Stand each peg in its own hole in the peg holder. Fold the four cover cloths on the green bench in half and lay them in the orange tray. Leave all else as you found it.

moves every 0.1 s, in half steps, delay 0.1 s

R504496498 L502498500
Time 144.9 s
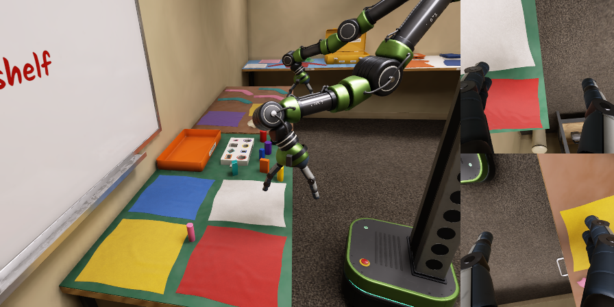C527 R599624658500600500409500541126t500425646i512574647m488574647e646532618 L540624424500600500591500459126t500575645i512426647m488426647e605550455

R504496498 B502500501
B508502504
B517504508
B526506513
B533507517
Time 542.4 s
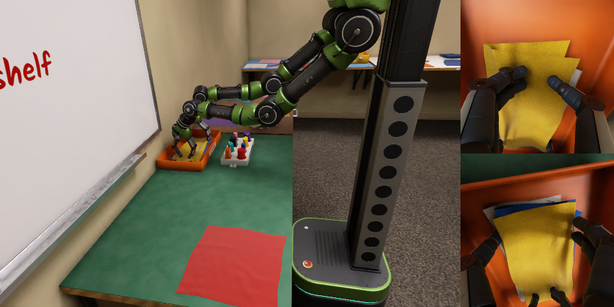C527 R451649584513599497596487474098t500442646i512557647m488558647e548582582 L441650541501600500402501518028t500523646i512478647m488478647e536588502

L507502492500494500500
L507500492
L507500492500494500500
L507500492
L505500493500494500500
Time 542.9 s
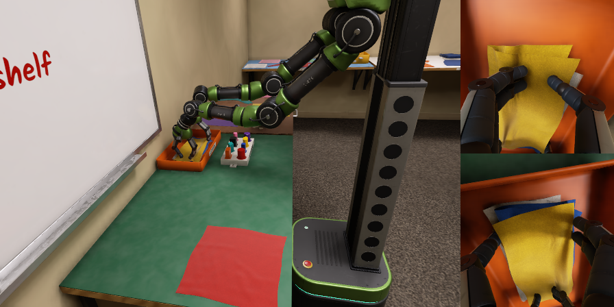C527 R452649584513599497596487474099t500442646i512557647m488558647e548582582 L442650540501600500401501514028t500523645i512478647m488478647e538590501

L504500491
L505500493500496500500
hold
hold
hold
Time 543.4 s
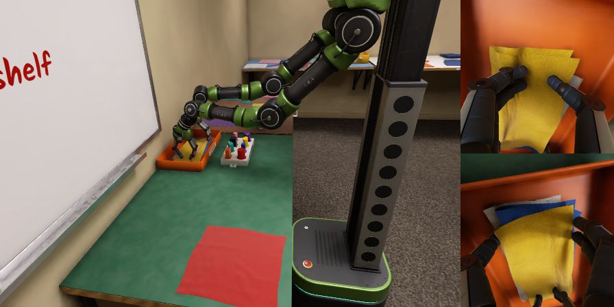C527 R452649584513599497596487474099t500442646i512557647m488558647e548582582 L442650538501600500401501511028t500523645i512478646m488478647e538590500

R502496502 L502498500
R500494502 L502494500
R497488503500500500500 L502488500
R494482501 L502482500t500499500
R494474501501500504500 L502476500
R496470501 L504472499498500502500t500499500
R498466500501500506500 L504468499t500501500
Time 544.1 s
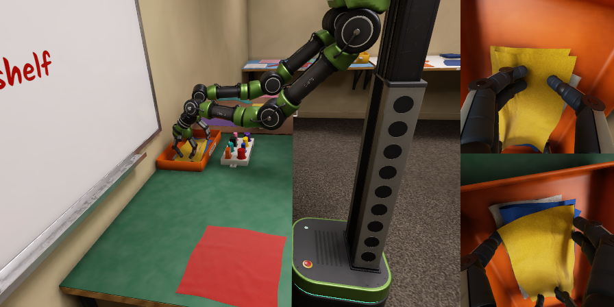C527 R450647585513599497596487474099t500442646i512557647m488558647e547581582 L442648538501600500401501511028t500523645i512478647m488478647e538591500

R502462500501500506500t500496500i500503500m500503500 L506466499
R506458499502500508500 L508464498500500500500
R514456497502500508500t500503500i500497500m500497500 L514462497t500502500i500498500m500498500
R532456495502500508500t500508500i500494500m500494500 L527458494500502500500
R549456492502500508500t500502500i500498500m500498500 L541454493t500503500i500497500m500497500
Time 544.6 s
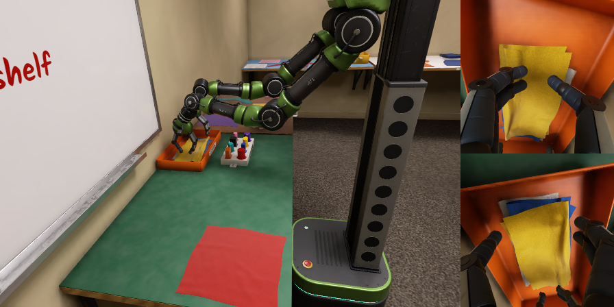C527 R450639585508600498596492474103t500440646i512559647m488559647e550584582 L443641538500600500401500511029t500524645i512478647m488478647e540591500

R565458490504502509500t500504500i500496500m500495500 L553452491500504500500t500502500
R569460489504502509500t500505500i500492500m500491500 L557452490t500502500i500498500m500498500
R561466491t500501500i500499500m500499500 L549458490500504498500
R545474492501502504500t500512500i500492500m500492500 L537468492m500499500
R528484496t500504500i500496500m500495500 L522482495
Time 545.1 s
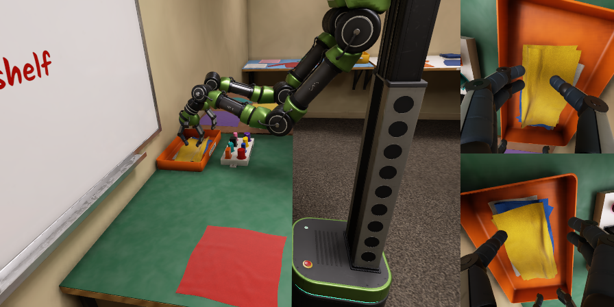C527 R462631583501600500596499473086t500447646i512551647m488550647e562596580 L453632536500600500401500513035t500527646i512475647m488475647e546597498

Rm500496500
Rt500505499i500496500m500495500
Rt500515498i500489499m500489499
Rt500503500i500497500m500497500
Rt500495500i500502500m500503500
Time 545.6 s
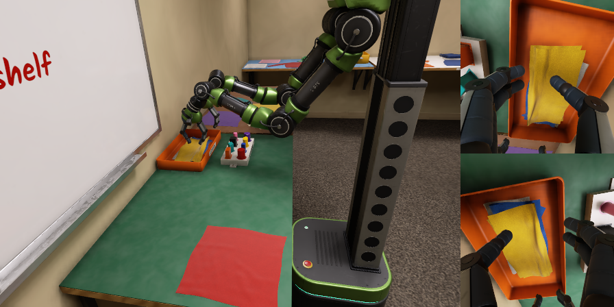C527 R465629583501600500596499473068t500458645i512543647m488542647e565597580 L455630536501600500401501513036t500527646i512474647m488474647e547598498

hold
hold
R512496497t500501500i500500499m500499500 L514494497
R527492494t500506500i500496500m500495500 L527490494
R552484487t500504500i500497500m500497500 L555482490500498502500
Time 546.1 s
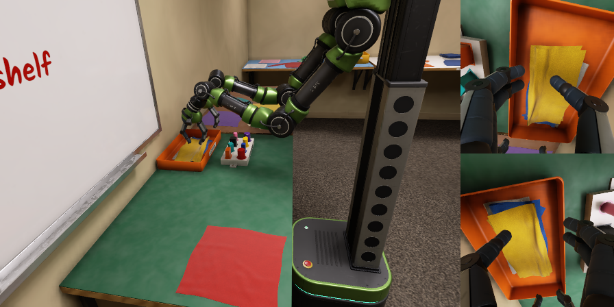C527 R465629583501600500596499473074t500454645i512545647m488545647e565598580 L455630536501600500401501513036t500527646i512474647m488474647e547598498

R576476482500502502500t500510500i500489500m500490500 L577474486
R593474478t500512500i500488500m500488500 L596474481
R606478477t500512500i500488500m500488500 L606476477
R610486477t500503500i500498500m500498500 L610486477
R613494476t500511497i500491498m500491498 L613492476
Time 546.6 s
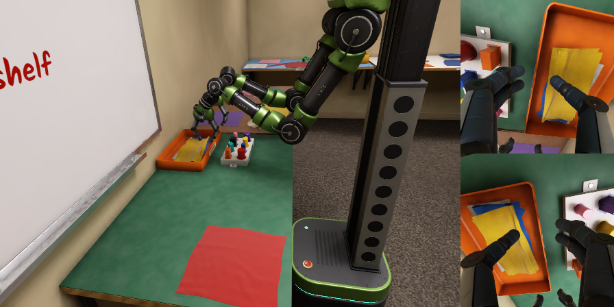C527 R480625579499600500596501472047t500468645i512532647m488532647e576604579 L470626533499600500401499513036t500527646i512474647m488474647e558605494

R615500475t500502500i500498500m500498500 L615498475
R618502477t500510498i500492499m500491499 L615500475
R617500475t500499502i500499501m500499501 L617502475
R618500477t500505499i500495499m500495499 L615502475
R615500475t500497501i500501500m500501500 L615502475
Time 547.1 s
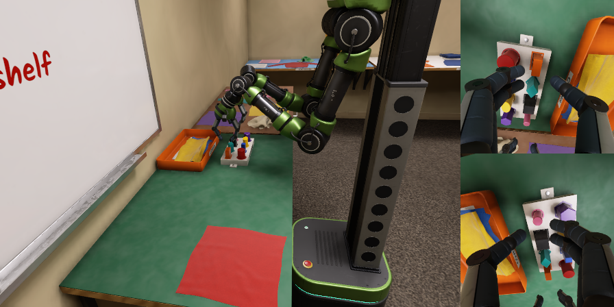C527 R503625574499600500596501472032t500476644i512525646m488525646e595612579 L493625528499600500401499513036t500527646i512474647m488474647e576612486

R616502477i500501500m500501500 L615502475
R611502476i500502501 L613502476
R606502479 L606502477
R586500484 L586500482
R563500487t500499500 L563500487
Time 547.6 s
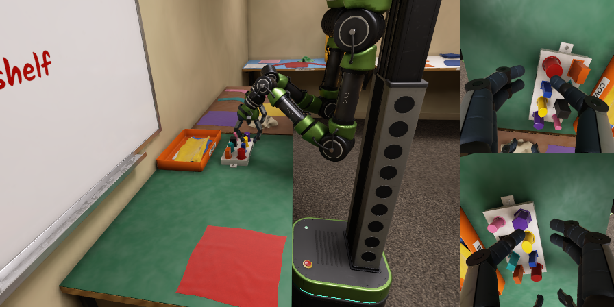C527 R526625569499600500596501472035t500474645i512526646m488525646e615615581 L517625523499600500401499513036t500527646i512474647m488474647e593615476

R535500492 L535500492
hold
hold
hold
hold
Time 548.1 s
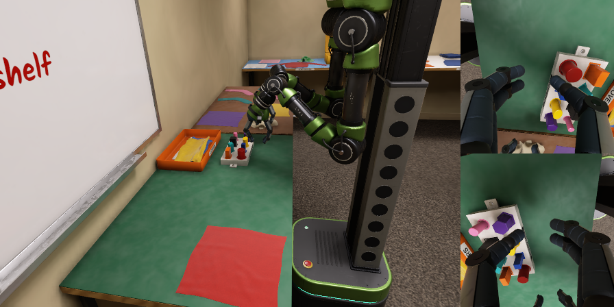C527 R534625568500600500596500472036t500473645i512526647m488525646e622615583 L525626521500600500401500513036t500527646i512474647m488474647e599615472

hold
B500502500
B500506500
B500513500
B500520500
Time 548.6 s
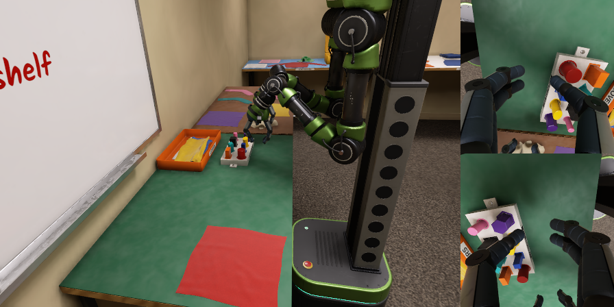C527 R534625567500600500596500472036t500473645i512526647m488525646e621615582 L525625520500600499401500513036t500527646i512474647m488474647e598615471

B500528500
B500535500
B500542499
B500547499
B500552499
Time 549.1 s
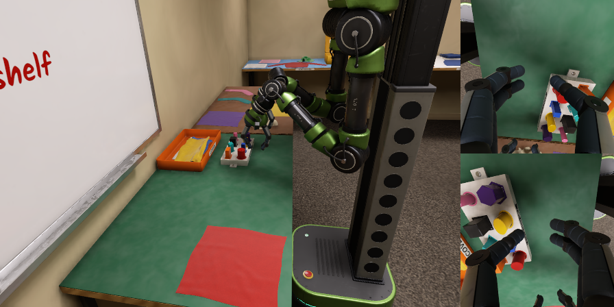C527 R531625550500600500596500472036t500473645i512526647m488525646e618615567 L521626504500600500401500513036t500527646i512474647m488474647e595615456

B500558500
B500563500
B500567499
B500570499
B500573499
